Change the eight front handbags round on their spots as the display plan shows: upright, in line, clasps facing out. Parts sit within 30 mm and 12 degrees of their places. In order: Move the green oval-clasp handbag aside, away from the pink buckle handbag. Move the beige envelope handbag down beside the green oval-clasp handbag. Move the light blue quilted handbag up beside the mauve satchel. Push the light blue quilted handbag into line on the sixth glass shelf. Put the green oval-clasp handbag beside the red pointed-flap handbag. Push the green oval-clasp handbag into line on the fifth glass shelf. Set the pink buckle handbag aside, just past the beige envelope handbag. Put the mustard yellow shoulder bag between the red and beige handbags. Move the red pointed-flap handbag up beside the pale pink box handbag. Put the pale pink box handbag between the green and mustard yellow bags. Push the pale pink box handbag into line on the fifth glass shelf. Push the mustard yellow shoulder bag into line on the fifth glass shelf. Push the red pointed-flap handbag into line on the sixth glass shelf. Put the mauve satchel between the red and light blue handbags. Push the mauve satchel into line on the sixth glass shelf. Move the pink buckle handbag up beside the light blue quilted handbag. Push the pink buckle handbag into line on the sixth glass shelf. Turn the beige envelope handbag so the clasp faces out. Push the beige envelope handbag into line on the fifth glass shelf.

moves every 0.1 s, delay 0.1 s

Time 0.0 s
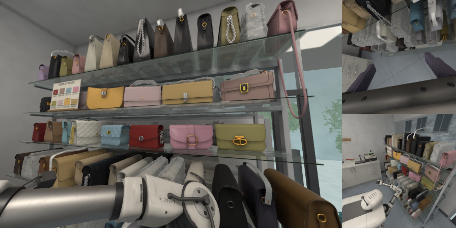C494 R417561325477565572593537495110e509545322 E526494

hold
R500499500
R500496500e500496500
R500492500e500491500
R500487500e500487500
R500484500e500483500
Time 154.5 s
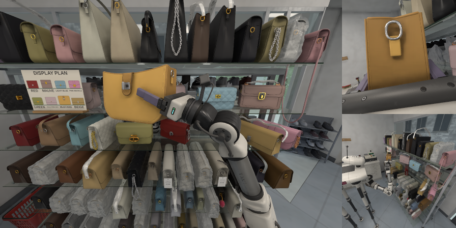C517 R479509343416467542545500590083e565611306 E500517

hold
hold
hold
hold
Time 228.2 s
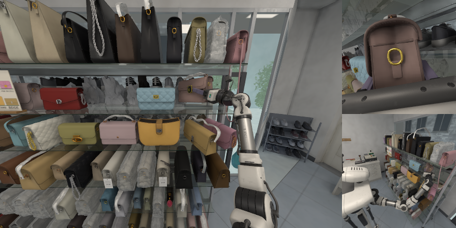C517 R535514416437477574576500565067e561599313 E500517

R506497446505494504500e511529483
R501497442502493502500e514521480
R501498442501493501500e513518480
R501498443501493500500e512516480
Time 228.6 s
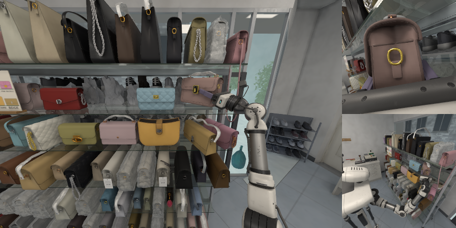C517 R537514397433470568571500570067e565607308 E500517

R501498443501493500500e510516481
R497498443501493501500e509514482
R492498445501493501500e507513484
R476499457501494500500e503512490
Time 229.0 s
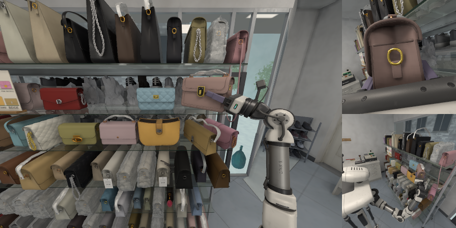C517 R537513374427470561564500577067e569613299 E500517

R459499472501494500500e498509498
R447499487501495501500e493506507
R444499496501496501500e491503511
R444499501e491500513
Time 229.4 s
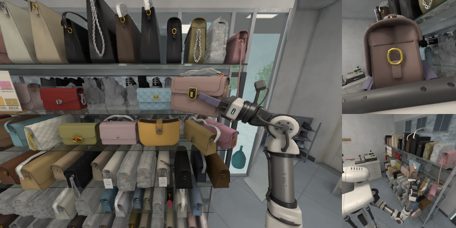C517 R520514360422470555557500582067e569617298 E500517

R445498501500497500500e491497514
R445499501500497501500e490495515
R445499501501497501500e490493515
R444499501501497501500e488492517
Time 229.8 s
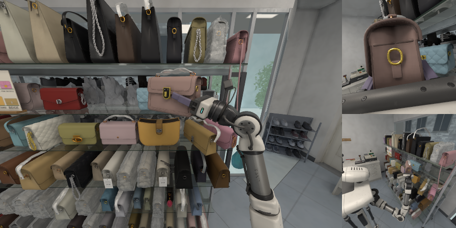C517 R500514361420471552555500584067e566616303 E500517

R445499501500497500500e487490519
R444499501500497500500
R445499501501497501500
R445498501501497501500
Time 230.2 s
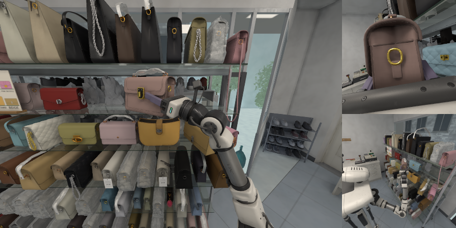C517 R473514361418471549551500586067e559611312 E500517

R446499501
R445498501501498501500
R445499501501497501500
R445499501500497501500
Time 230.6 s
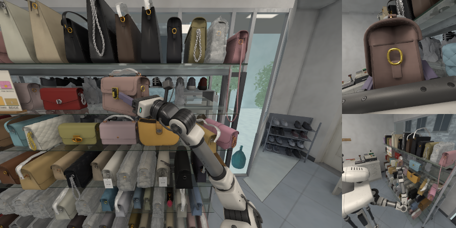C517 R450514362416470546548500588067e549605322 E500517

R445499501500497500500
R445498501500497500500
R449499502
R468499501501499501500
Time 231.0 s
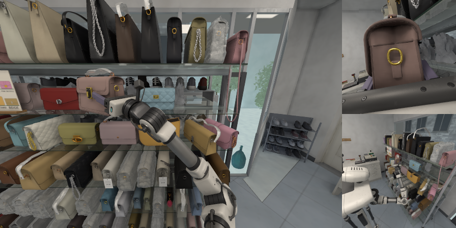C517 R430514362414471543545500590067e538602329 E500517

R489499500
hold
R503498500500500501500
R501498503
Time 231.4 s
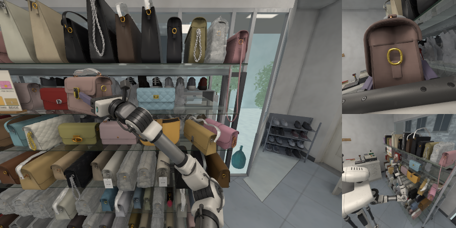C517 R421514362414470542544499590067e531601332 E500517

R501498518
R501498533
R502499541500500502500
R501499542
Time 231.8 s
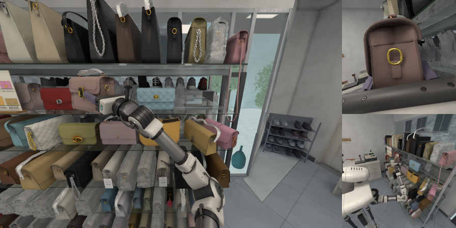C517 R422514369414471541543500590067e531600332 E500517

R501498542
R501498541501500501500
R500499540
R498500538
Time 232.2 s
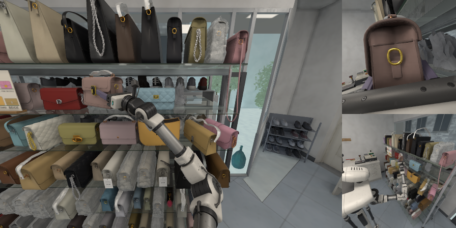C517 R422514389414470541543500590067e528596334 E500517

R492504530499500500500
R488509521498500498500
R490514510497500493500
R496517503495500490500
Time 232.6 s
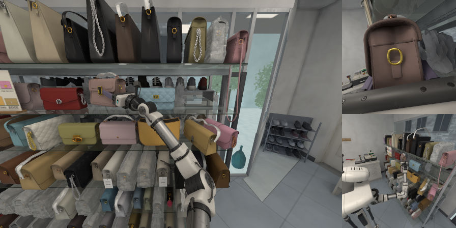C517 R419516400413472541543501590067e523594335 E500517

R500517499494500488500
R500517499495501489500
R499514500496500492500
hold
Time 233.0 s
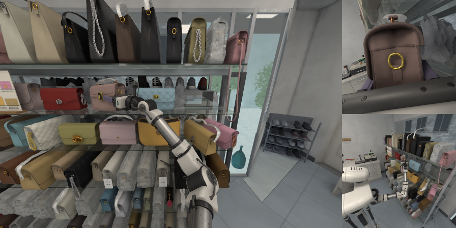C517 R417524401410490544544500590067e526589335 E500517

hold
hold
R499502501498500499528
hold
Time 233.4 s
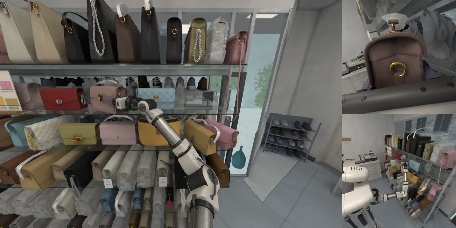C517 R418524401410491543543500590066e526589335 E500517

hold
hold
hold
hold
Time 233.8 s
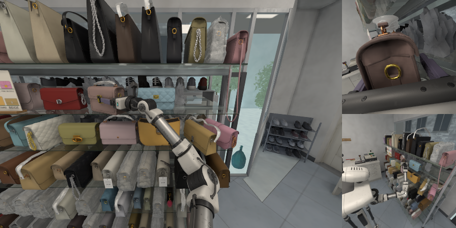C517 R417525401410493543543501590094e526589335 E500517

hold
hold
R509500495
R525500487
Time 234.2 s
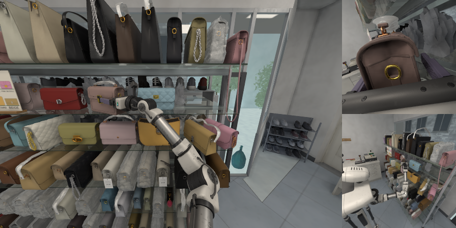C517 R419525400410493543543501590094e527589334 E500517

R539500481
R543500479
R534502476500502499500
R520502471499505499500
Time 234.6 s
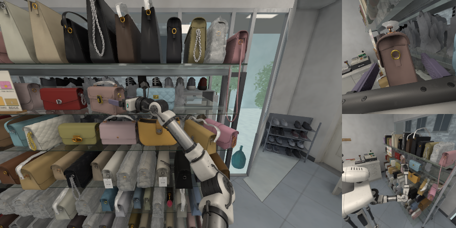C517 R434525392411493545545501589094e541593328 E500517

R500503466498509498500
R481504463498513497500e511478493
R468505462498515496500e494475503
R464505463498516497500e480473510
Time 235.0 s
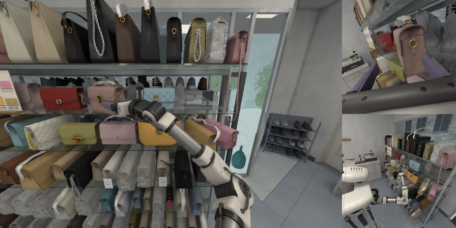C517 R429527377419498559559501581094e546586325 E500517

R464502478498516498500
R464501501499514500500
R472500521500510500500
R486501529500506500500
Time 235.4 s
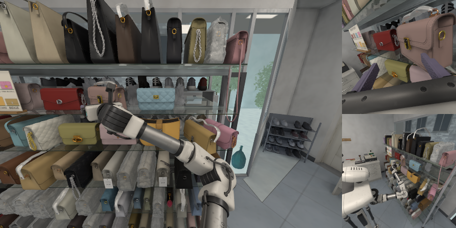C517 R415528375432500574574500568094e532577331 E500517

R500500530
R506500530
R506500531e503501499
R504500531
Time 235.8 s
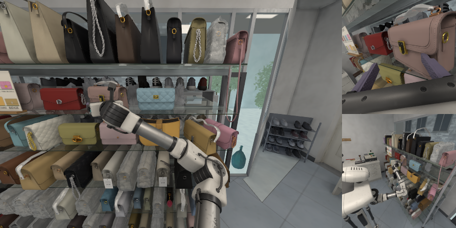C517 R415528386434500575575501566094e530578332 E500517

R503500530
R501501529
R500501528
R498500524
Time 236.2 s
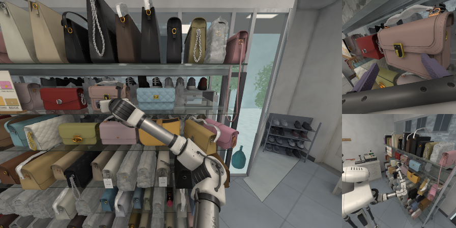C517 R416528399434500575575501566094e528577333 E500517

R503500510500500500516
R514500488
R521499470
R520499462
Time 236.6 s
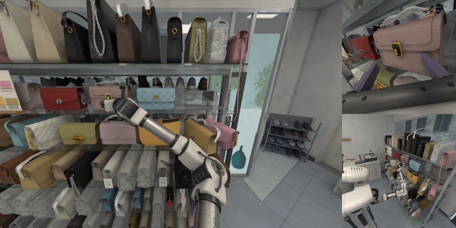C517 R420528398434500575575501566100e530578332 E500517

R516500460e523499489
R514500460
R511499469
R506500484
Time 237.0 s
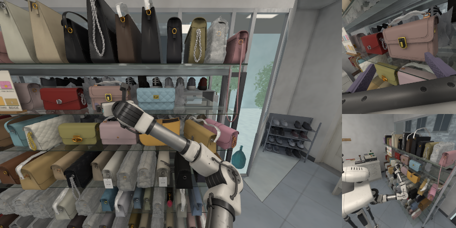C517 R427528382434500575575501566110e540579328 E500517

hold
hold
hold
hold
hold
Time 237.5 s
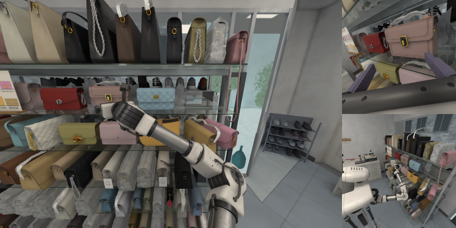C517 R428528380434500575575501566110e542579327 E500517

R500500501
R500500501
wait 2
Re493510505
Re483527512
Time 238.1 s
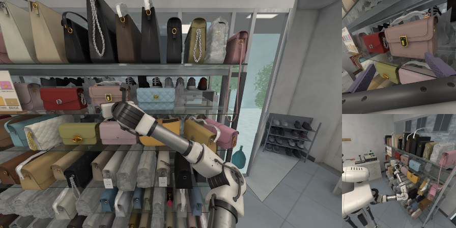C517 R428528380434500575575501566110e541580328 E500517

Re471538517
R499501501e466540516
Re461539514
R500501500e459536511
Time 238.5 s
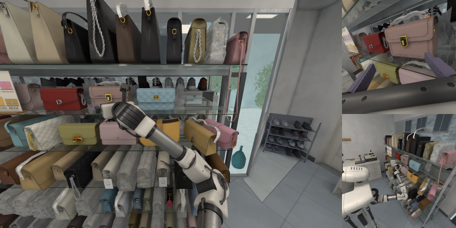C517 R428528380434500575575501566110e527596334 E500517

R500501501e458533508
R500501501e456530505
Re454527503
R500501500e454522501
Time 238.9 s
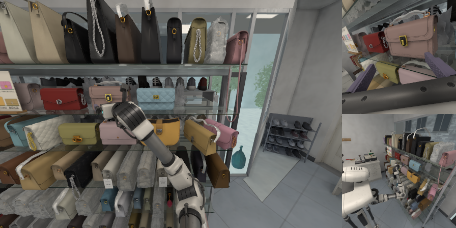C517 R428528380434500575575501566110e514607336 E500517

Re453521498
R499501500499501500500e460515497
R499501500e479506498
Re495501500
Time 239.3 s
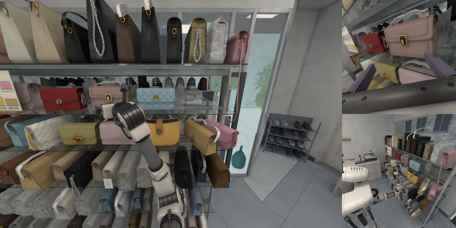C517 R428529380434500575575501566110e494615336 E500517

hold
hold
R501500496
R508499479501500500500
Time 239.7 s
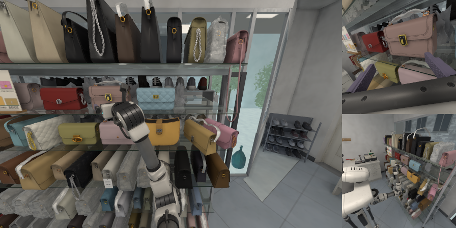C517 R428528380434500575575501566110e494615336 E500517

R516500462
R527503457501500499500
R535507464e516508497
R544512480500501500500e521515494
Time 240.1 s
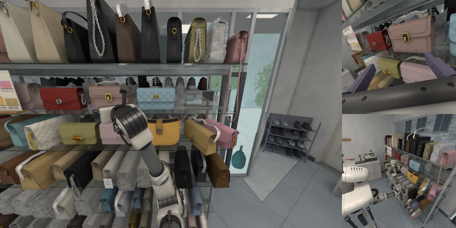C517 R436529366435500576576499565110e499617335 E500517

R549516493500502500500e526520492
R552519500e529523489
R553518501500502500500e528523487
R552518501500502500500e527522485
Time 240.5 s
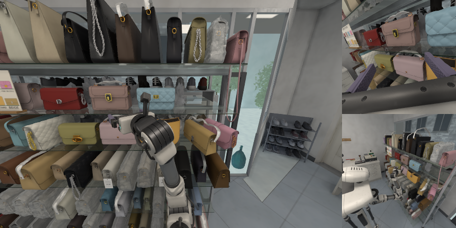C517 R454535363436499577577499564110e508624332 E500517

R552519501e527522483
R552518502499502500500e524521483
R552518502e522520483
R551518502500502500500e521519482
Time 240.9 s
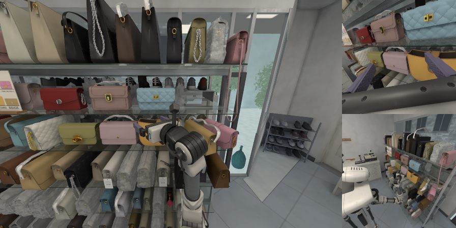C517 R476543364438499578578500562110e519634325 E500517

R552518502500502500500e520518481
R552518501500502500500e519516480
R552518501500502500500e517515481
R552518502500502500500e516513482
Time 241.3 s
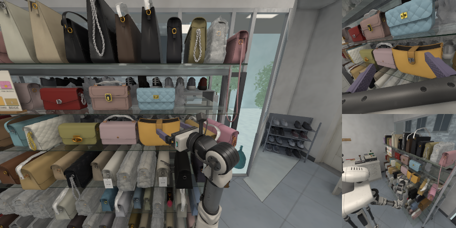C517 R497550365440499580580499560110e527641318 E500517

R552518502500502500500e515511483
R552518502500503500500e514510483
R552518501e513508485
R552518501499502500500e513506486
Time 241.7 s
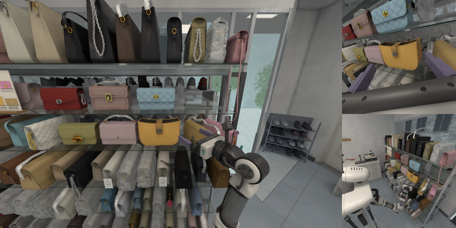C517 R519557366443499582582499557110e533647310 E500517

R552519501499502500500e513504487
R552518502500502500500e513503488
R552518502500502500500e513501489
R552518501500503499500e514499490
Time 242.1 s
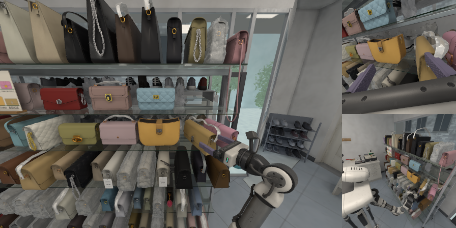C517 R541565367445499583583500555110e539649305 E500517

R552518501e514497491
R552518501500502500500e515496492
R552518502500502500500e515494493
R552518502500503500500e516493493
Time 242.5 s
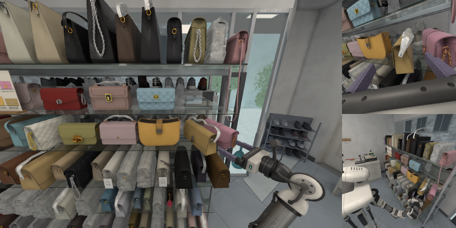C517 R563572367447499585585499553110e545648301 E500517

R549517504500503500500e515491494
R537513518501506501500e506495499
R521507535503510501500e494500506
R502501547504513502500e483506511
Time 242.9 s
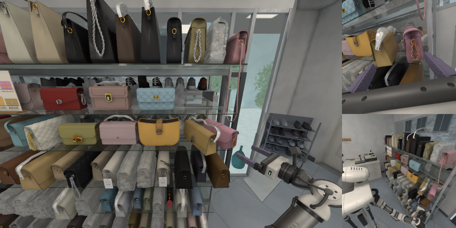C517 R583579371451498587587499549110e550645299 E500517

R489497548504513502500e478508512
R488496531503508501500e483506509
R494498512
hold
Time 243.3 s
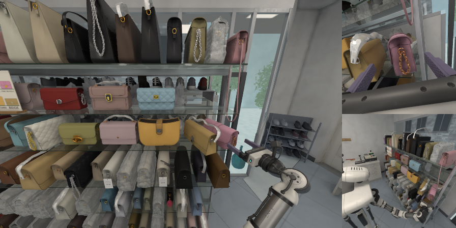C517 R582578388465492593594499535110e544646303 E500517

hold
hold
hold
hold
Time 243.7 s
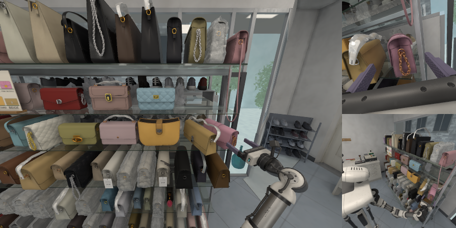C517 R581578388466492594594499534110e543646303 E500517

R499500501
hold
hold
hold
R497500511500501501500
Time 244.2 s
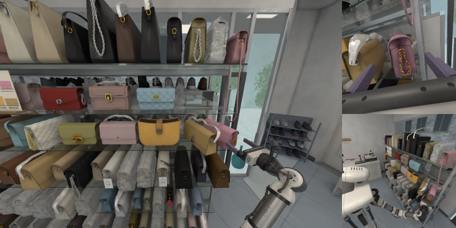C517 R581578388466492594594499534110e543647303 E500517

R494500523500502501500
R491500529
R490501528
R485500523
